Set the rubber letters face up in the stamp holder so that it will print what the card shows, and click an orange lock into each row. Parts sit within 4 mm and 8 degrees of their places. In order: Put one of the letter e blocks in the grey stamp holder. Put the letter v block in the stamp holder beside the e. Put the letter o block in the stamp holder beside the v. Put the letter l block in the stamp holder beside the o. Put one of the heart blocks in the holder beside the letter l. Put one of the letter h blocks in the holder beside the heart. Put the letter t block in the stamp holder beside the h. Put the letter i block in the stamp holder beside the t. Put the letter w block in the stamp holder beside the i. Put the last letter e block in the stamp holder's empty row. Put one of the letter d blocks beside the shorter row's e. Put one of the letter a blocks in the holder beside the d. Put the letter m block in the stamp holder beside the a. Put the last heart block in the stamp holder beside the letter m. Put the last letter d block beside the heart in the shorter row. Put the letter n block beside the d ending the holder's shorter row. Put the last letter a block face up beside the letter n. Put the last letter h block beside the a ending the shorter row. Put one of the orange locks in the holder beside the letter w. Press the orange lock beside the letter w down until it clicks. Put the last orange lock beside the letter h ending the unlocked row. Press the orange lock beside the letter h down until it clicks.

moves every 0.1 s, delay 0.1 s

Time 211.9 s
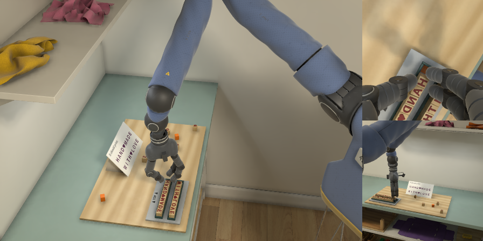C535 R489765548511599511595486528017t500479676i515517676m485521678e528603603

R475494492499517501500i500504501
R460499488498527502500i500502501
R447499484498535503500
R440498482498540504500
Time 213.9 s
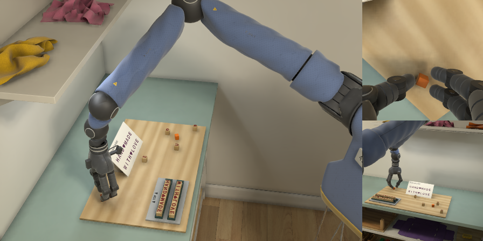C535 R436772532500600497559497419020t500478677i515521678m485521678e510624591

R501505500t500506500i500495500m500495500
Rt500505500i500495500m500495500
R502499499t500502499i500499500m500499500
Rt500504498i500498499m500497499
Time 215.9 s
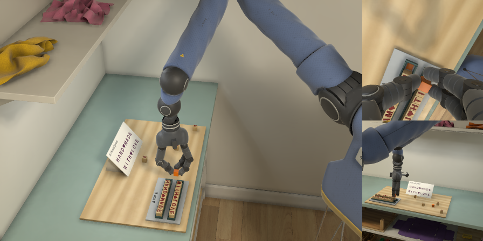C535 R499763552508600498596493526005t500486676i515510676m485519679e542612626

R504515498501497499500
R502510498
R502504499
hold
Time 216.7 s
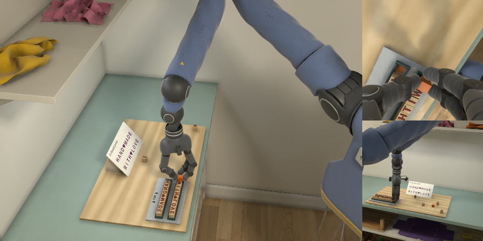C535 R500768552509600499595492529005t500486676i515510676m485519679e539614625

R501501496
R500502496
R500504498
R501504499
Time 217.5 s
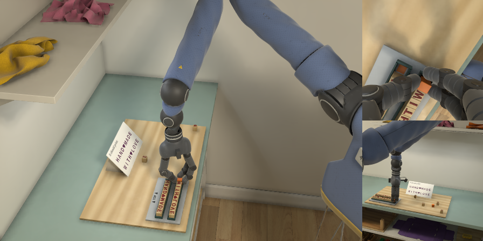C535 R500771551509600499595492529006t500486676i515510676m485518678e537615623

hold
R502499500t500504499m500492497
Rt500501499m500497499
R502498499t500499500i500501500m500501500
Rt500498500i500502500m500502500
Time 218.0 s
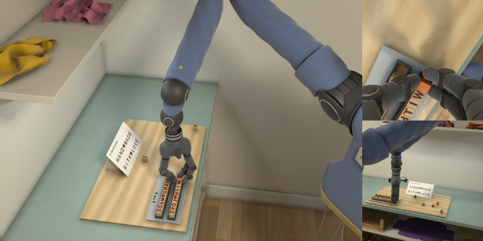C535 R500771551509600499595492529007t500485676i515510676m485519679e537615623

Rt500497500i500504500m500503500
R501499500m500503500
Rt500497500
Rm500499500
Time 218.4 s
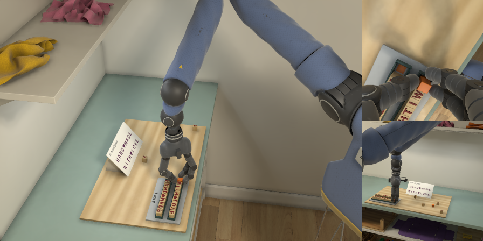C535 R500771551509600499595492529012t500483676i515513676m485522679e537615623

Rt500497501
R501497499t500497501
R501494499t500496501
R502490500
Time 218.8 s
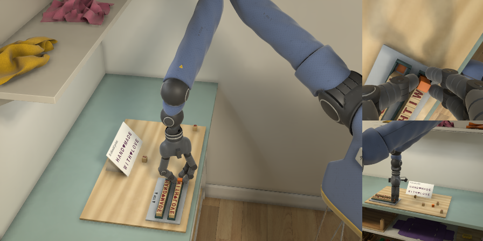C535 R500770551509600499595492529013t500481676i515514676m485520679e537615624

R504487500501500501500t500497500i500502500m500501500
R508488501502500503500i500504501
R513491502504500504500t500499500i500505502m500500499
R514496502505500503500i500504502
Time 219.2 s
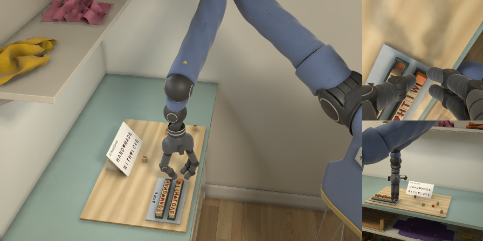C535 R503766551505600502596494528018t500478676i515517677m485521678e540611624

R513500501505500503500i500503501
R508504500
R505505500
R502506500
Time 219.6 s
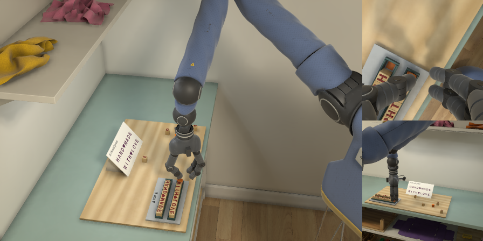C535 R506767552503600506596496528019t500479676i515520678m485520678e539610622

R502507500
R502509500501500500500
R502511501t500498502
hold
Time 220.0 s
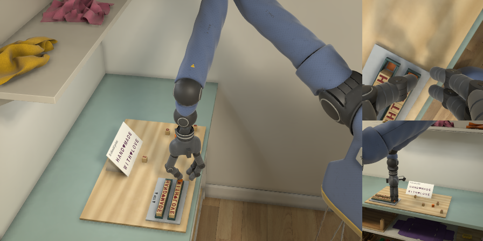C535 R506768552501600506596498528016t500481674i515520678m485520678e538611622

R504510501t500495503
Rt500494504
hold
R504509501t500493505
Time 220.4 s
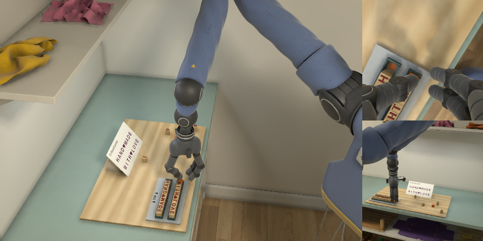C535 R506768552500600506596499528016t500482674i515520678m485520678e538611622

R504507501t500492505
R504504501t500491505
R504502501t500490505
R503499502t500489504i500502500m500501500
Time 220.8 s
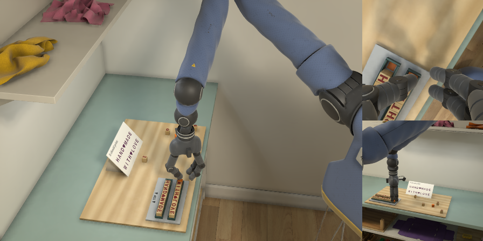C535 R506767552501600506596498528018t500480677i515520678m485520678e539611622

R501493505501502498500
R500488511500506498500t500491502
R499487525500513499500t500500499e521487511
R499490539500520499500t500505497e526472503
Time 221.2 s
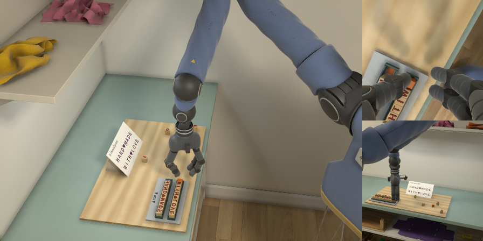C535 R506764558503600505598496518028t500471679i515522678m485521678e545608626

R498493549499526499500t500506497e528461493
R496495557499530500500e529467497
R495496563499532500500e532487515
R495499568498534500500t500501500e535503528
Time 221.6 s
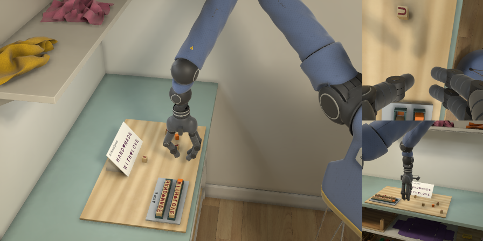C535 R504762582506600501597495475023t500476676i515522678m485521678e559595627

R495500570498536501500e534508529
R496499570499536501500e531508525
R496499565500534501500e525509521
R497504552500527501500e516512517
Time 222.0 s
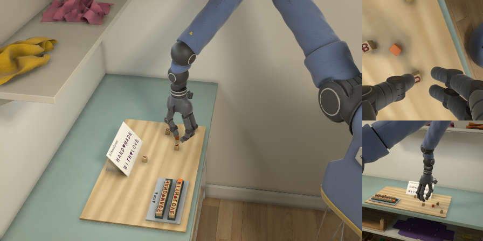C535 R501763612504600495571494430022t500477677i515522678m485521678e574597639

R498509536501519501500
R499511519501510500500
R500509506501504500500
R501504500
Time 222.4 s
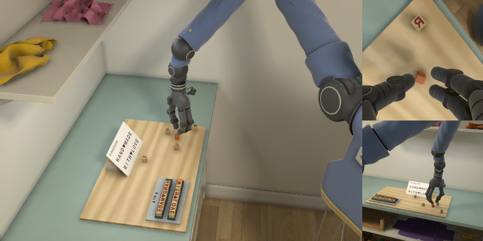C535 R500767622503600494556494417022t500477677i515522678m485521678e576601642

hold
R502498499
hold
hold
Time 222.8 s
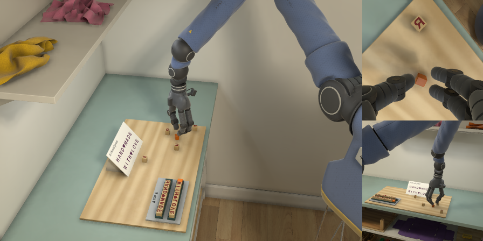C535 R501768622502600495556495417022t500477677i515522678m485521678e576602642

R499500499501499501500
R498502498501498502500
R499505498501498501500
R500507499501499501500
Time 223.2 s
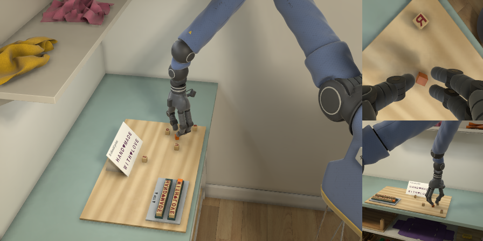C535 R500769622501600496558496419022t500477677i515522678m485521678e574603643

R500509499
R501509499t500505500i500496500m500496500
R501507500
R501504500t500505500i500496500m500496500
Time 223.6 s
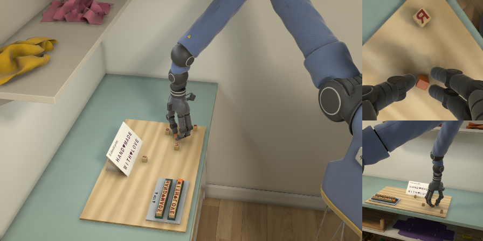C535 R499774622501600497558497419016t500480677i515519678m485519678e573606644

Rt500505500i500496500m500496500
R502499499i500496500m500496500
Rt500501500i500501500m500500501
Rt500503498i500499499m500498499
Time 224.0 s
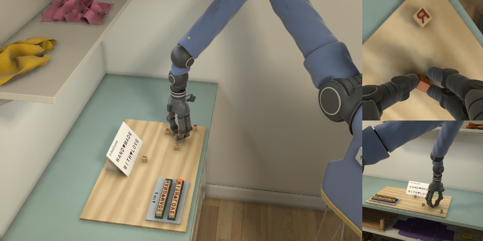C535 R499774622501600497558497419011t500483677i515516678m485517678e573606644

R501497498500499500500t500506497i500497499m500496498
R501491494500497500500t500508496i500495498m500493497
R499482487500493500500t500507497
R497470471500485500500i500497499m500492497
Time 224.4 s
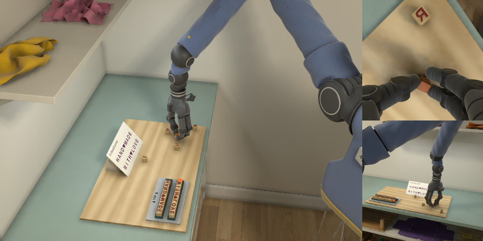C535 R499771619501600497562497422008t500485675i515512676m485518678e573604643

R495467456500477500500t500506498
R494477442499471499500e479489480
R493489436498467498500e468497479
R492497437498467499500
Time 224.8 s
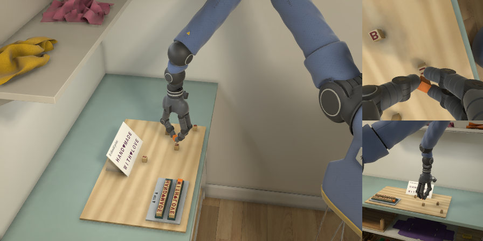C535 R496761596503600497589495454007t500485676i515511676m485518678e565597634

R493499440498468499500e466511486
R494499441498469499500e467521492
R493499441498470499500e467534500
R494499445499472499500e467534498
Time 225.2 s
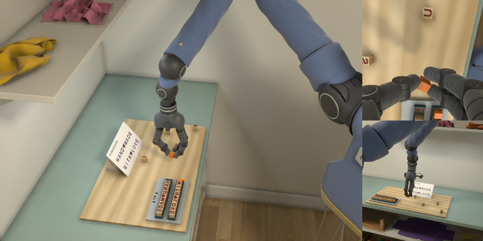C535 R493761570507600498600493500007t500485676i515510676m485518678e551604629

R495499451499474499500e467521486
R496505463499481499500e471509480
R498513477499490500500e477509485
R500516490499496500500
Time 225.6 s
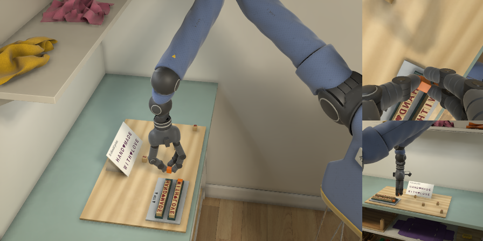C535 R490764554509600500596491528007t500485676i515510676m485518678e538609620

R501513496
R501507499
hold
R501498499m500491496
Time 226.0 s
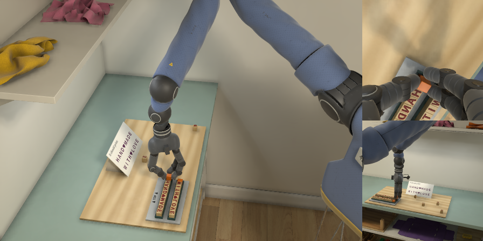C535 R490769553509600499595491529007t500485676i515510676m485518678e535612620

hold
hold
R501500499500498501500
R500502497500496501500
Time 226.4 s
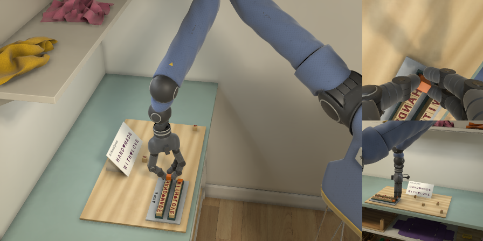C535 R490769553509600499595492530007t500485676i515510676m485517678e535612619

R500503497500496500500
R500503498
R501503500
R502503501
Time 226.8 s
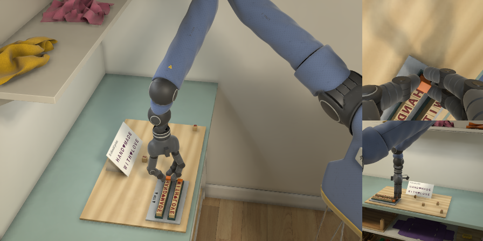C535 R490771552509600499594492534007t500485676i515510676m485517678e534612618

R502502500
hold
hold
Rt500505498m500492497
Rt500502499m500496499
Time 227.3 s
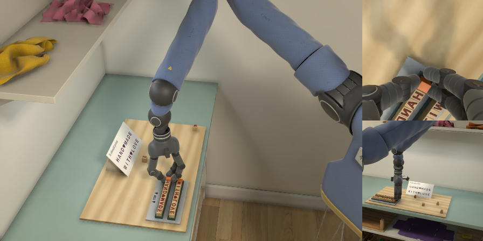C535 R490771552509600499594492533007t500485676i515510676m485518677e533613618

Rt500499500m500501500
Rt500498500i500502500m500502500
Ri500503500m500502500
Rt500499500
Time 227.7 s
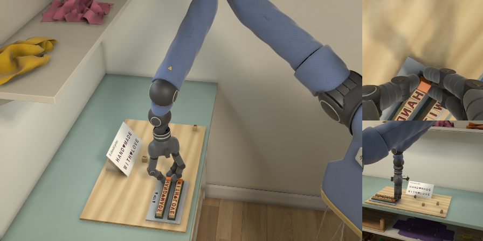C535 R490771552509600499594492533010t500483676i515511676m485519678e533613618

Ri500501500
R501496500m500499500
R501492500m500498500
R501488500500500501500
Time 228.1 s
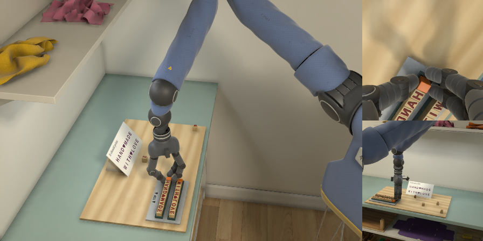C535 R490771552509600499594492533011t500483676i515513676m485520678e534612618

R501485500t500499500i500501500m500499500
R499486501501500504500
R496489503502500508500t500499500
R495495504503500509500
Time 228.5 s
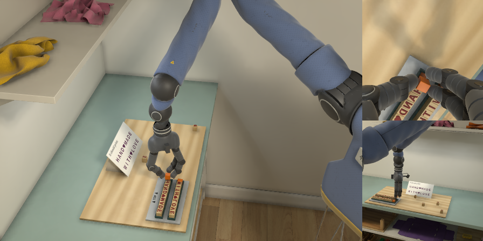C535 R489766553504600500594496533012t500482676i515514676m485519678e538609620

R495500504503500509500
R497503502502500506500t500499500i500503501m500501500
R499504501501500503500t500498500i500504501
R500505500t500498501i500505502
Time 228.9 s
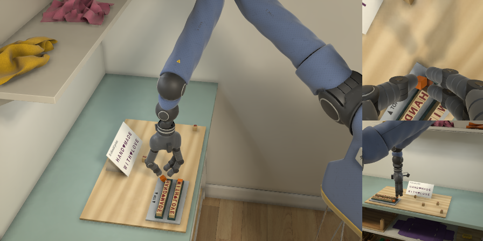C535 R486766555494600503594505533014t500481676i515515676m485519678e538609621

R501506500t500498501m500501500
R501506500i500503501
R501505499
R502503499
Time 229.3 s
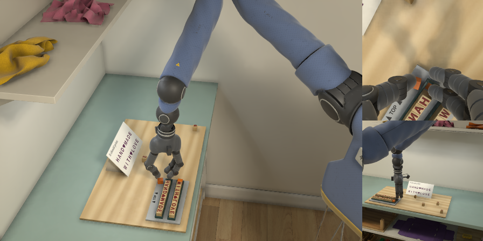C535 R486769555493600504594505533018t500479676i515519678m485520678e536611620

hold
hold
R502501500t500498501
R502499500
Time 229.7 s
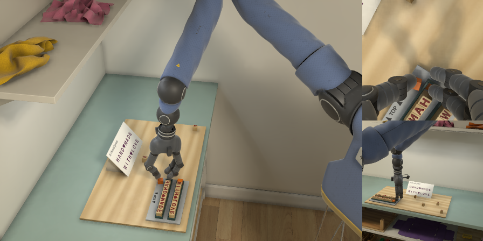C535 R486769555493600503594506533019t500479676i515520678m485520678e537611621

R502498500
R502496500t500496501i500502500m500502500
R501491499
R501486499i500501500m500501500
R501487499500498500500t500500499
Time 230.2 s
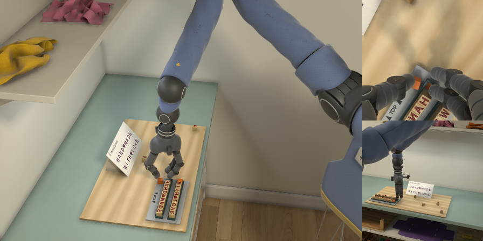C535 R486767555493600503594505533024t500476677i515522678m485522678e538609621

R501491499500493500500t500501499
R499495498500481499500
R497498496500469498500
R496499496500460497500
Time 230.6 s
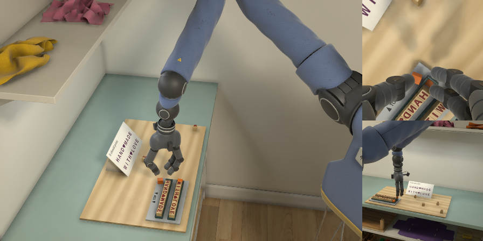C535 R486764554494600502585504552023t500476676i515522678m485522678e539607620

R496498495501456498500
R497498495501454498500
R496498495501452498500e492489480
R496498495502451498500
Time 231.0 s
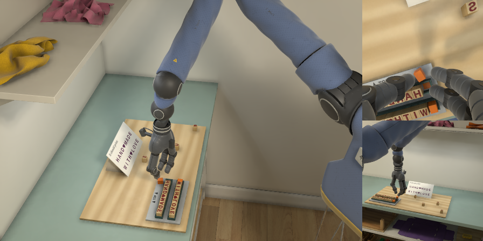C535 R484765552497600500535501594023t500476676i515522678m485522678e537602613

R496498494502451498500
R496499494501456498500
R497499496501465499500
R499499498501476500500
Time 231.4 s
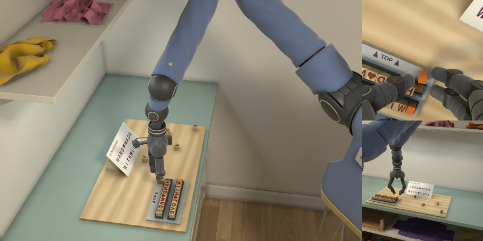C535 R481765550500600502468498595023t500476676i515522678m485522678e533597603

R501500499501488500500
R501500499500496500500
hold
R501499500
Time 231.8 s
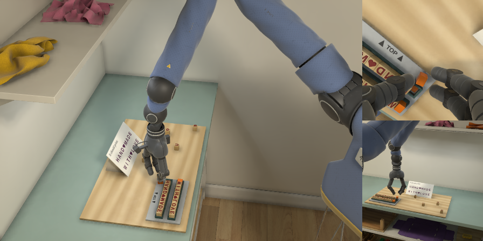C535 R481765550500600502452498588023t500476676i515522678m485522678e532596601

hold
hold
R501500500500502501500
R501503500500503501500
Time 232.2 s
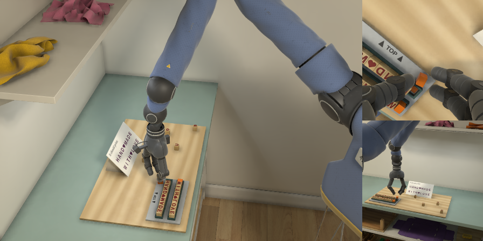C535 R481765550500600502453498588023t500476676i515522678m485522678e532597602

R501507501500503500500
R501509500500503500500
R501510499
R501510499t500503500i500496500m500496500
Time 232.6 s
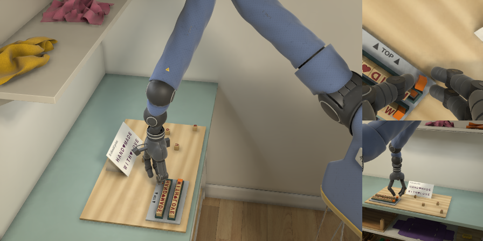C535 R481770550500600502457498590023t500476676i515522678m485522678e530600601

R501507500t500504500m500495500
R501504500t500504500i500495500m500495500
Rt500504500i500495500m500495500
Rt500504500i500495500m500496500
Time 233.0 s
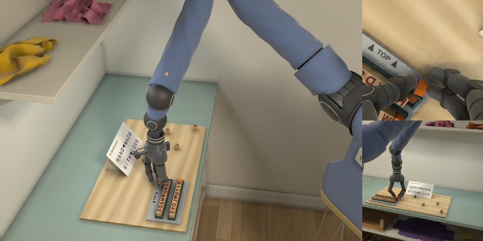C535 R481772550500600502457498590013t500481676i515516678m485516678e528602601

Rt500504500m500497500
Rt500501500i500500499m500499500
R502498499t500503498i500499499m500497498
R502492500t500503498i500498499m500496498
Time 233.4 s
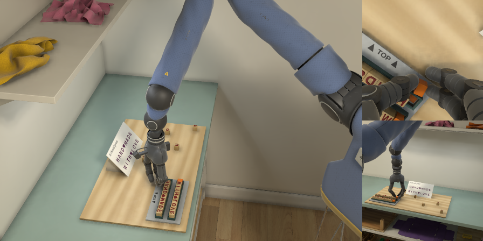C535 R481772550500600502457498590009t500483676i515514677m485515678e528602601

R501484500t500504498i500497499m500495498
R501473502
R500468507501500501500
R499477521502503507500
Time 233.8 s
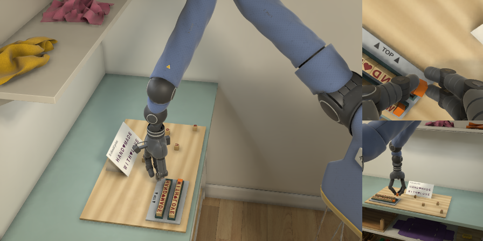C535 R480763552499600503457497590007t500484675i515511676m485515678e535596604

R498490536503506513500
R497497551504508520500e530503537
R495499561506510525500e533506540
R495499564506511526500e532510539
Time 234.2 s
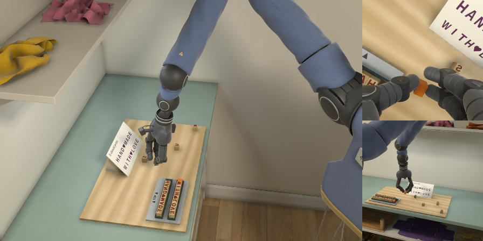C535 R478761573473596509470482594006t500484675i515511676m485515678e549595619

R495499564507511527500e528514536
R495499565507512528500e524518533
R495501564507512527500e519523532
R494501565508511527500e515528531
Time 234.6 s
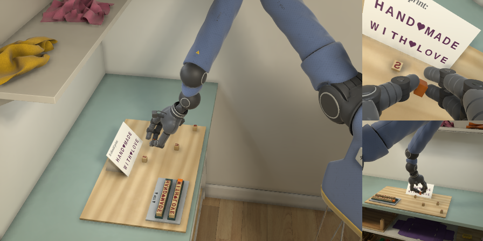C535 R474761601442578524496468595006t500484675i515511676m485515678e560601633

R494501563508511527500e512531529
R497503551506509522500e507530523
R498504537505507516500e503529519
R498504530505506514500e499530517
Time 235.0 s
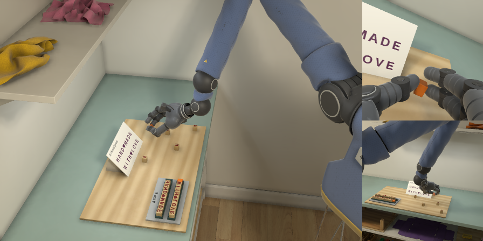C535 R471762623425554538519462591006t500484675i515511676m485515678e564612643

R498505528504505513500e492528511
R498509526503505511500e483527504
R498513520503504509500e477530501
R498516517503503508500e472535499
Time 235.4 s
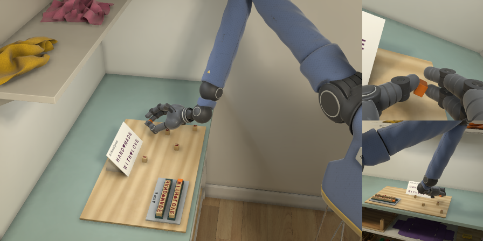C535 R470767634421540546531462587006t500484675i515511676m485515678e560623646

R499515515502502507500e472534497
R500512510501501505500e475527494
R501508504e480517492
R501503499e489511495
